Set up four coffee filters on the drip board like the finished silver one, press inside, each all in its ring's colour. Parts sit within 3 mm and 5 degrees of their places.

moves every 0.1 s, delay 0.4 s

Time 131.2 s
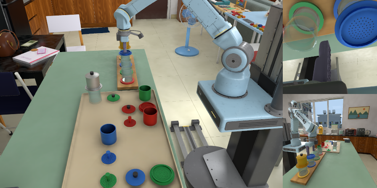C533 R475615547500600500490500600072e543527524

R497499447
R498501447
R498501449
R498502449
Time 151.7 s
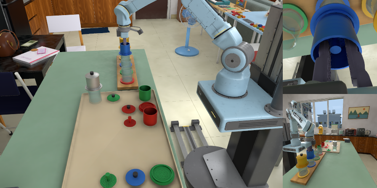C533 R474614558500600500490500600020e544530530

R504479460
R505488452
R505494447
R505498447
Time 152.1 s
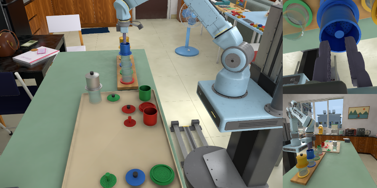C533 R475605555500600500490500600020e546525526

R505501447
R505503447e505490480
R504505446
R505507447
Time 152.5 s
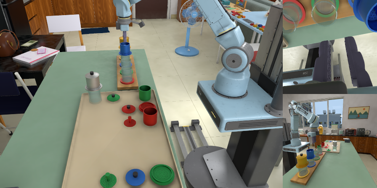C533 R477598535500600500490500599020e550516515

R505507446
R505507448
R504508447
R505509446
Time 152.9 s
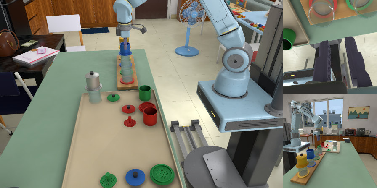C533 R479599512500600500490500600020e552511506

R505510447
R505510448
R505511448
R505511447
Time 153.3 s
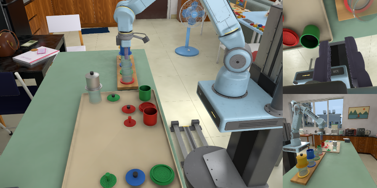C533 R482603489500600500490500600020e552510496

R504511448
R505511448
R505511448e489509477
R505511447
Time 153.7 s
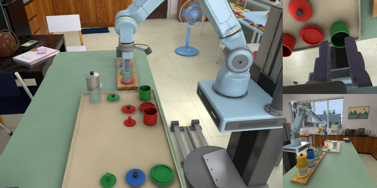C533 R484607466500600501490499600020e549510486

R505512448
R505512446
R505512447
R505512449
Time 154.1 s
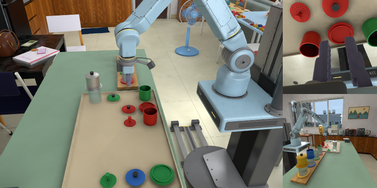C533 R487612443500600501490499600020e545513475

R505512448
R505512449
R505513448
R505513449
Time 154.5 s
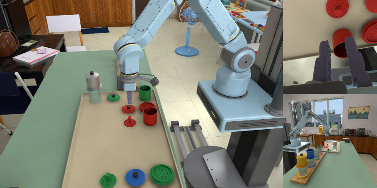C533 R489617420500600501490499600020e541519462

R505514447
R504514449
R505515449e496530467
R505516452
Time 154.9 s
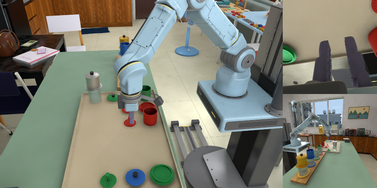C533 R492623394501600501490499600020e538530443

R504517455
R503516464
R502515477
R501511490
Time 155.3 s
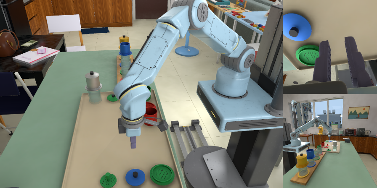C533 R494629374501600501490499599020e537539432

hold
R500501499
hold
hold
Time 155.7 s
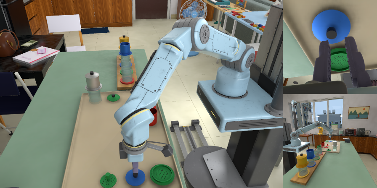C533 R496636359501600501490499599020e537551420

R500508500500500500509
R500515499
R500514499
R500508500
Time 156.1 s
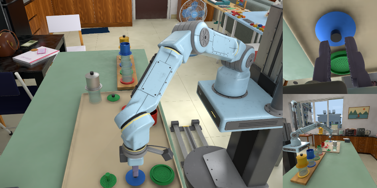C533 R496637358500600501490499599020e537553420

hold
R500502500
hold
hold
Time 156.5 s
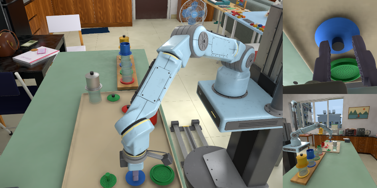C533 R496642357500600501490499599029e536555419

R500500500500500500472
hold
hold
hold
hold
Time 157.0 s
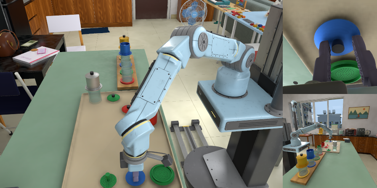C533 R496643358500600501490499599027e536556418

hold
R500495502
R499486505
R498478515
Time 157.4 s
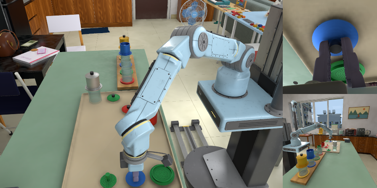C533 R496643358500600501490499599015e536556418

R497475530
R496477542
R496479548
R495481552
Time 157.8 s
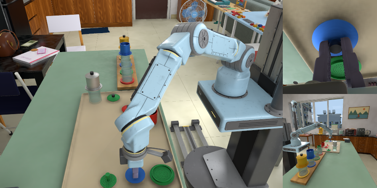C533 R496639359500600501490499599015e536554420

R495483553e500471540
R495485553
R495486554
R495486553
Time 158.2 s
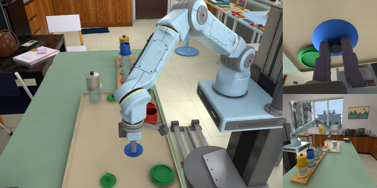C533 R493628381500600501490499600015e537535436

R495487553
R495488554
R495488553
R494489554
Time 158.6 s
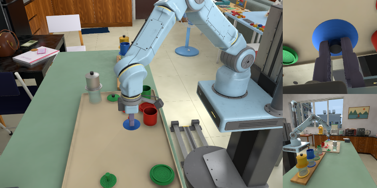C533 R491623401500600500490500600015e538527449

R495489554
R495489554
R495489555
R495490554
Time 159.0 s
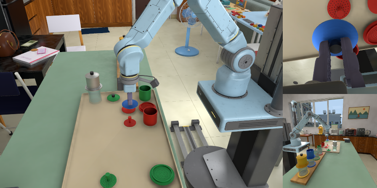C533 R488617428500600500490500600015e542517466

R495489554
R495489554e508495529
R494490555
R494490555
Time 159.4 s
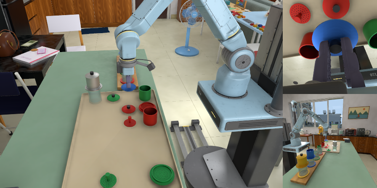C533 R486613448500600500490500600015e545513476

R495490553
R495491555
R495492554
R495491554
